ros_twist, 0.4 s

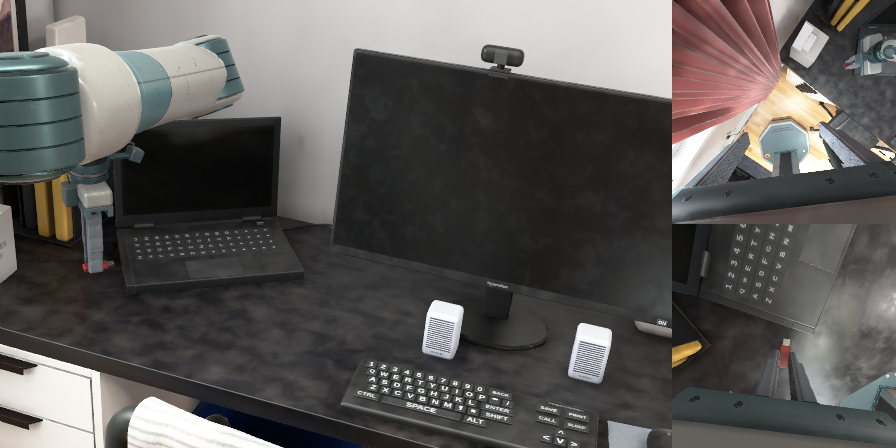R 670 -419 51, 1 0 -100, -100 -2 -1, 17. L 518 -72 460, 0 0 -100, 0 -100 0, 128. Camera -749 -136 851, 79 -43 -44, -44 -89 7

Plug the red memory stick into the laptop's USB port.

right_twist: {linear: {x: 0.020, y: 0.002, z: -0.046}, angular: {x: -0.02, y: 0.01, z: -0.31}}
right_gripper: {position: 0.000}
left_twist: {linear: {x: 0.000, y: 0.000, z: 0.000}, angular: {x: 0.00, y: 0.00, z: 0.00}}
left_gripper: {position: 0.128}
